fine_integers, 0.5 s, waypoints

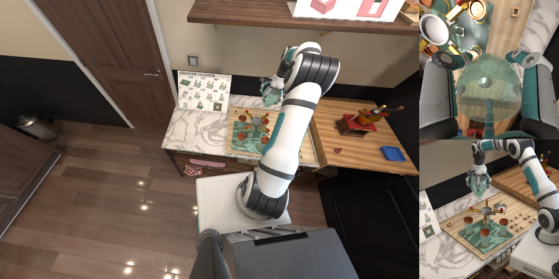R 646 -300 1162, 1 0 -100, 50 -87 0, 104, tips 0 -59 146, 57 -18 146, 35 48 147, -35 49 146, -57 -19 147. Base. Camera 10 176 1792, 50 -6 -86, -13 -99 0
64568,-29996,116156,30334,8085,112,10374,0,-5941,14647,5686,-1828,14646,3529,4841,14651,-3527,4890,14650,-5719,-1866,14654,0,0,0

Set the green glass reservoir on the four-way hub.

54293,-21050,120366,30376,8108,41,8885,0,-3652,14266,2586,-1028,14046,1581,2181,13974,-1600,2191,13979,-2517,-880,13972,-4,-5,0
